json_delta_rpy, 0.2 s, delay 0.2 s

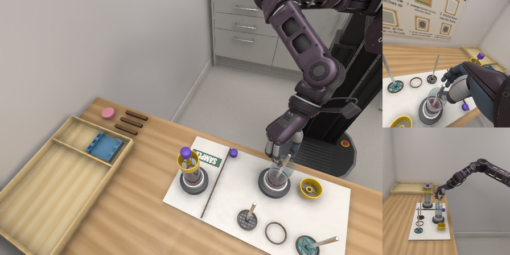R 619 -216 193, 26 27 -93, 72 -70 0, 20, tips 13 24 105, 21 59 106, 5 54 105, -8 34 52, -18 33 48. Base. Camera 896 -268 677, -46 -34 -82, -43 89 -12

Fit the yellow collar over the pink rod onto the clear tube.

{"arm": {"position": {"x": -4.7, "y": 15.1, "z": 22.0}, "rotation": {"roll": -1.1, "pitch": 0.8, "yaw": 0.6}, "grip": 0.94, "ring": {"ring_x": 0.0, "ring_y": -0.1, "ring_z": 1.3}, "little": {"little_x": -0.3, "little_y": 0.0, "little_z": 0.9}}}
